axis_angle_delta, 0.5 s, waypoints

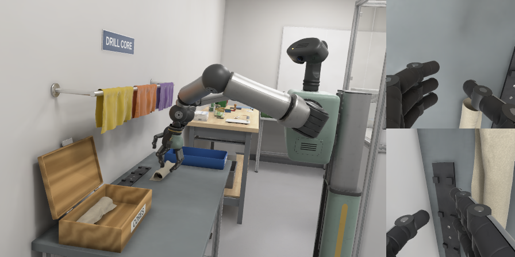R 723 -136 115, 53 1 -85, -85 -3 -53, 32, tips 0 -36 142, 23 9 155, 0 15 156, -23 9 156. L 607 102 116, 13 0 -99, 99 2 13, 31, tips 0 25 145, 23 -23 147, 0 -23 146, -23 -23 146. Base. Camera 209 1460 534, 21 -96 -17, -97 -23 7

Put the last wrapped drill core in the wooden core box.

right position: -1.8 0.0 0.4; rotation: -0.02 1.00 0.01 11.5; gripper: 3.3; thumb: 0.0 0.0 0.0; index: 0.0 0.0 0.0; middle: 0.0 0.1 0.1; ring: 0.0 0.0 0.0
left position: 0.0 0.0 0.0; gripper: 3.1; thumb: 0.0 0.0 0.0; index: 0.0 0.0 0.0; middle: 0.0 -0.1 0.0; ring: 0.0 -0.1 0.0
base: 0.0 0.0 0.0
